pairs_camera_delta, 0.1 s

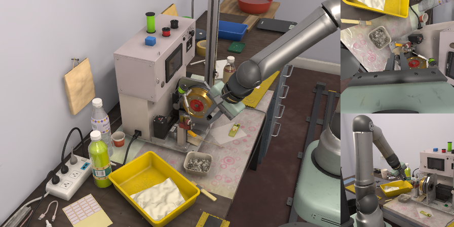R 127 13 1176, -43 55 72, -67 -73 15, 14. Camera 923, -2 -80 -60

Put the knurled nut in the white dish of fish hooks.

position x=+4 y=+36 z=-5 rotation rx=-7.9 ry=+10.0 rz=+12.7 grip=-14
